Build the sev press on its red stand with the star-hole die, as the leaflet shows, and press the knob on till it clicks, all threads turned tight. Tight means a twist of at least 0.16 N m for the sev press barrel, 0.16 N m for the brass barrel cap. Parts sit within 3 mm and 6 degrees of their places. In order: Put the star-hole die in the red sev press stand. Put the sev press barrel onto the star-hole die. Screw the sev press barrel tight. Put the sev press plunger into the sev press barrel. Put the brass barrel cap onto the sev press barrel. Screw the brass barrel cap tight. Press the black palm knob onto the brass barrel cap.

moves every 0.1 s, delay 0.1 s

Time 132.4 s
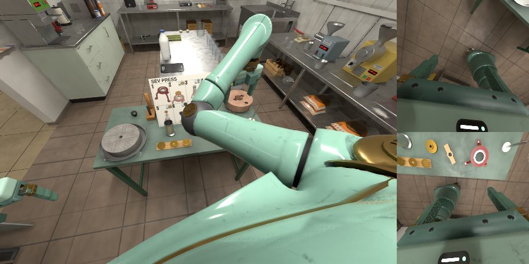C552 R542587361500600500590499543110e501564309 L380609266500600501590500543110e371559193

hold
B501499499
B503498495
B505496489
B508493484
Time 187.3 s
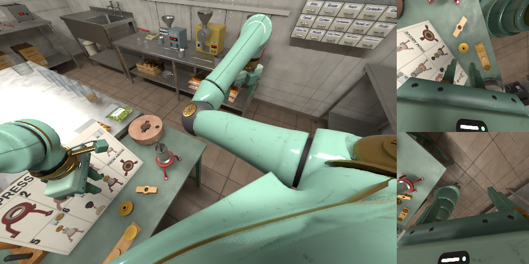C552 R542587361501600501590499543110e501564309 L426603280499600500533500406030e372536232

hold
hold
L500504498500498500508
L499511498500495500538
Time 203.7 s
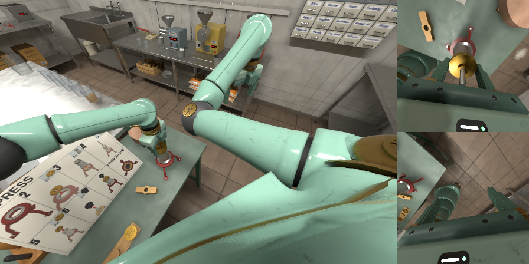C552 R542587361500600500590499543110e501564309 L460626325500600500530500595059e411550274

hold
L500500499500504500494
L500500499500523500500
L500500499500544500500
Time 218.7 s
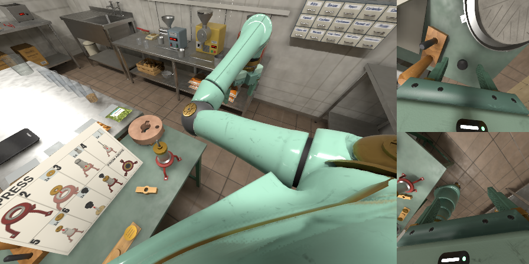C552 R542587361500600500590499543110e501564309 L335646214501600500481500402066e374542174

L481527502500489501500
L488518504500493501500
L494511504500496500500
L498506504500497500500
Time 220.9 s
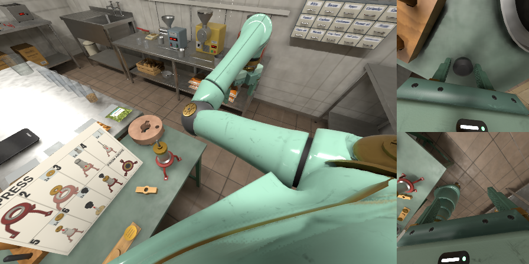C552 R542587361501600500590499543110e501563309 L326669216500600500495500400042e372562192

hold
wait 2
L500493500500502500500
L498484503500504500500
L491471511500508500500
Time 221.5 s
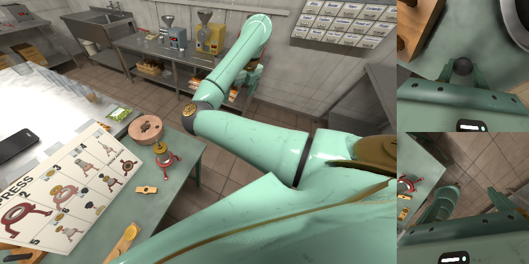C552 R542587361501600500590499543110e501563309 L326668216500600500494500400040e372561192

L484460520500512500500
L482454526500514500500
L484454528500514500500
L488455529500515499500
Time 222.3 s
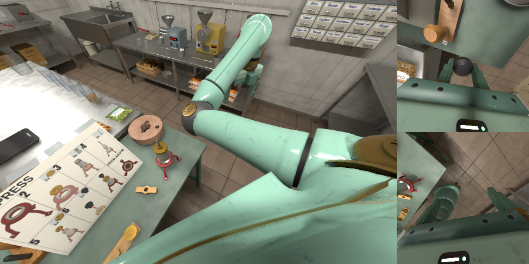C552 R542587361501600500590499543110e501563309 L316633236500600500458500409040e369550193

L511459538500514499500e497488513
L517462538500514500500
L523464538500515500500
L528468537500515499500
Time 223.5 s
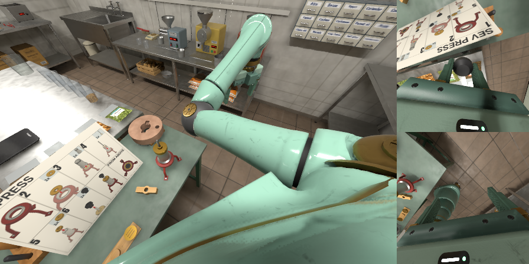C552 R542587361501600500590499543110e501563309 L351596281500600500412500452040e367540209

L550493527500515499500
L550495526500514499500
L550496525500514499500
L551498525500514499500
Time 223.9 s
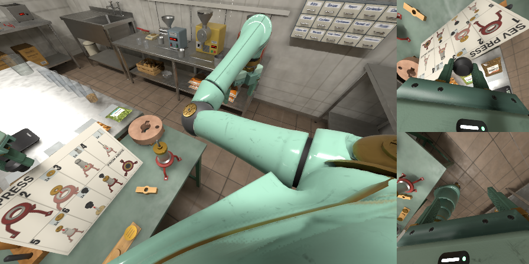C552 R542587361501600500590499543110e501564309 L372593292500600500404500472040e368540219

L552499524501514500500
L552500523501514500500e510498531
L553501522500515499500
L553502521500515499500
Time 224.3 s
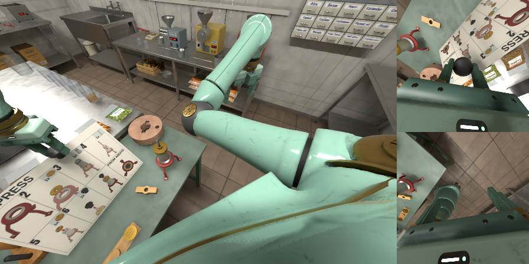C552 R542587361501600500590499543110e501563309 L397593304500600500400500496040e374539236

L553503521500514500500
L552503520501514500500
L552504519501514500500
L553505518500514499500
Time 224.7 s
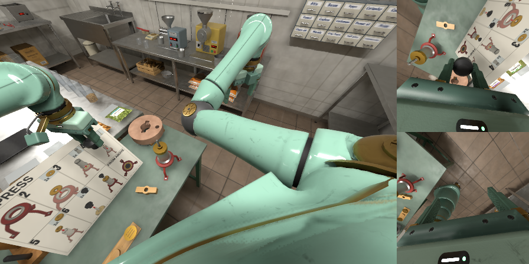C552 R542587361501600500590499543110e501563309 L419594312500600500401500517040e383541251

L553506518500514499500
L553507518501514499500
L552507517501514500500
L546506514501513500500
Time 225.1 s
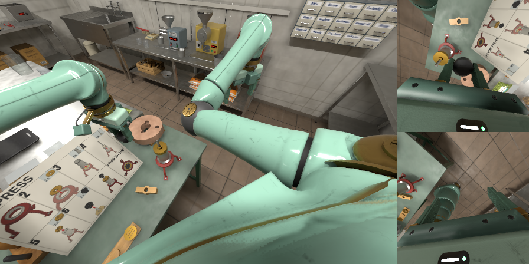C552 R542587361501600500590499543110e501563309 L442597320500600499407500537040e396544266

L538506511501510500500
L527504508501507499500
L517502505501505499500
L509501502
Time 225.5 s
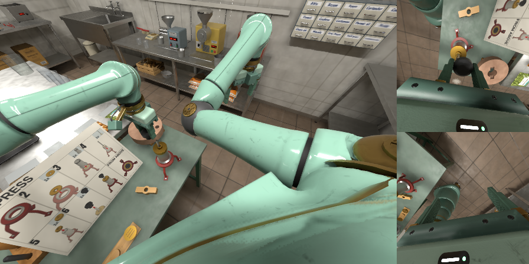C552 R542587361501600500590499543110e501563309 L456599324500600500413500549040e404545271

L505501501500501500500
hold
hold
L500499499
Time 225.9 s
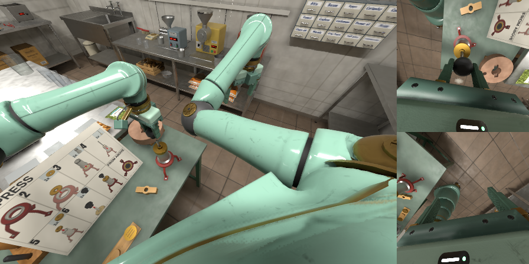C552 R542587361501600500590499543110e501563309 L459600325500600500414500551040e407546273

hold
hold
hold
L502506500
L504513500
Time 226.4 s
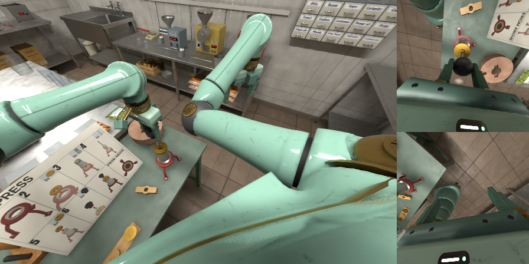C552 R542587361500600500590499543110e501563309 L459600325500600500414500551040e407547273

L504514500
L502511500
L501509500
L500508500
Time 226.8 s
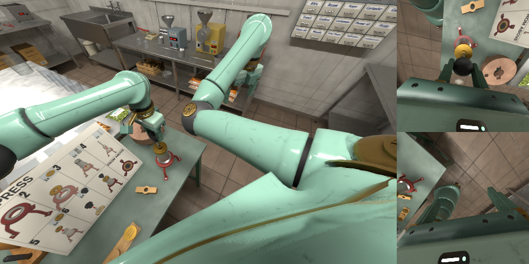C552 R542587361500600500590499543110e501563309 L460605325500600500414500551040e408550273

L500508500
L500508499
L500508499
L500507499
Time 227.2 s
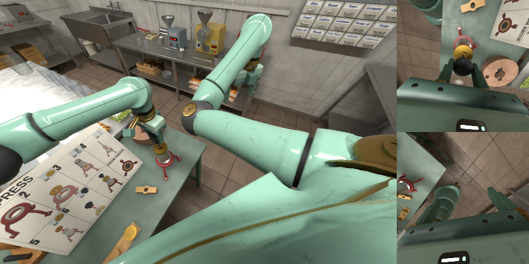C552 R542587361500600500590499543110e501563309 L460609325500600500414500551040e408553272

L500507499
L500507499
L500508499
hold
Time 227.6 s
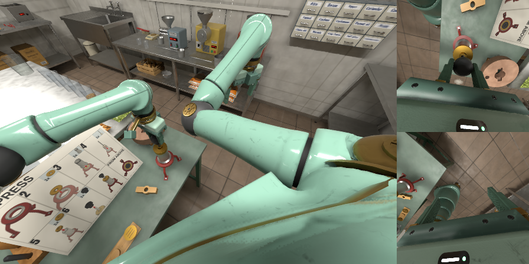C552 R542587361500600501590499543110e501563310 L460610326500600501414499551040e408553273

hold
L500498499
L501488499
L501479499
L501476499
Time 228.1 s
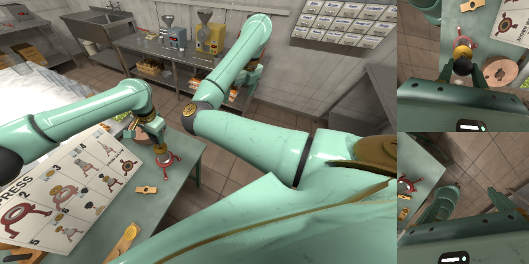C552 R542587361501600500590499543110e501563309 L460609325500600500414500551040e408552272

L501479499
L501484499
L501490499
L501493499
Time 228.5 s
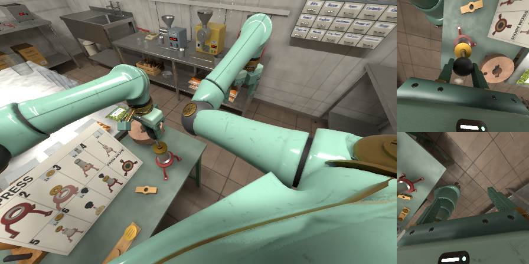C552 R542587361501600500590499543110e501563309 L460600325500600501414499551040e408546273

hold
L501497499
hold
hold
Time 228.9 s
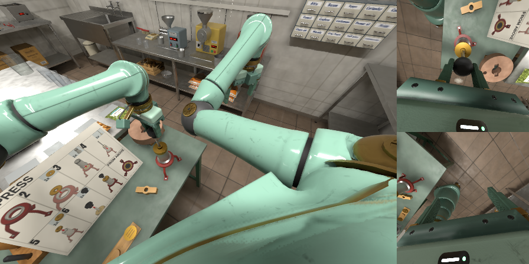C552 R542587361501600500590499543110e501563309 L460599325500600501414499551040e408546273

hold
L501509499
L501518499
L501522499
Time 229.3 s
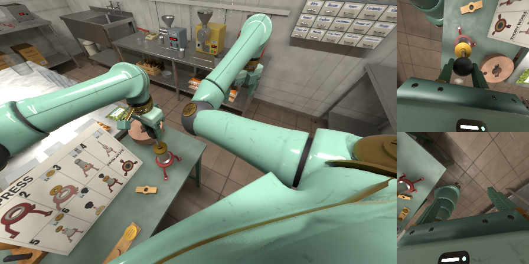C552 R542587361501600500590499543110e501563309 L460602325499600501414499551040e408546273

L500520499
L500516499
L500510499
L501505499
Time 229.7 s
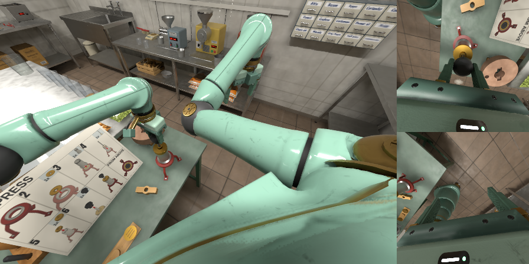C552 R542587361501600500590499543110e501563309 L460609325500600500414500551040e409552272

L501502499500500500517e500498500
hold
hold
hold
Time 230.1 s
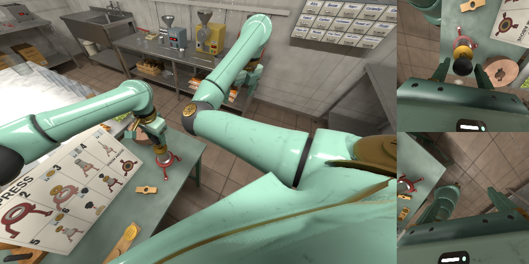C552 R542587361500600500590499543110e501564309 L460611325500600501414500551057e409553272

L500497500
L500483499
L500468499
L500460500
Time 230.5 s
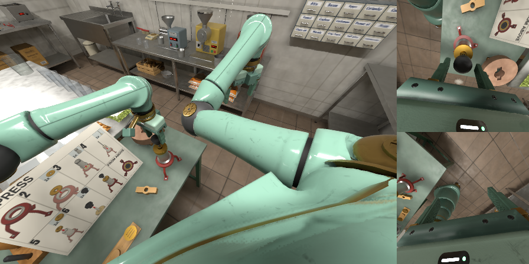C552 R542587361501600500590499543110e501563309 L460604325500600501414500551057e408548273

L500461500
L500467500
L500474500
L500484500
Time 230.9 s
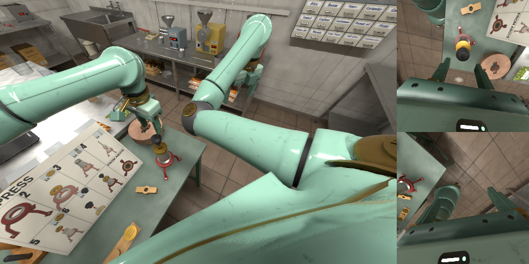C552 R542587361500600500590499543110e501564309 L460591325500600501414500551057e407541273

L500492499
hold
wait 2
L501500500
hold
